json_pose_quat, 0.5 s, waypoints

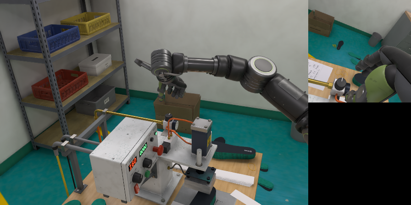R 365 -589 1142, 17 -23 -96, -88 -47 -4, 43, tips 16 20 114, 25 79 114, 6 80 114, -11 80 112, -28 81 98. Camera 725 299 1639, -29 -83 -48, -93 36 -6
{"arm": {"position": [0.365, -0.589, 1.142], "rotation": [0.057, 0.847, -0.511, 0.133], "gripper": 0.043, "thumb": [0.016, 0.020, 0.114], "index": [0.025, 0.079, 0.114], "middle": [0.006, 0.080, 0.114], "ring": [-0.011, 0.080, 0.112], "little": [-0.028, 0.081, 0.098]}}

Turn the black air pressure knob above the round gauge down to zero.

{"arm": {"position": [0.347, -0.627, 1.056], "rotation": [0.055, 0.848, -0.520, 0.087], "gripper": 0.044, "thumb": [0.016, 0.020, 0.113], "middle": [0.006, 0.081, 0.114]}}
